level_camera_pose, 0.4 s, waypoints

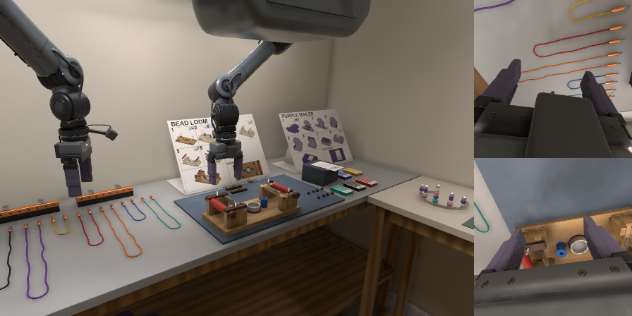R -32 339 934, 0 100 0, 82 0 57, 88. L -411 298 749, 0 100 0, -19 0 98, 94. Base. Camera 457, 1 28 96, 100 -2 0
R492585484500600500582500557088 L397574437500600500481500598094 B500500500

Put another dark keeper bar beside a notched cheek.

R504601520500600500582500557088
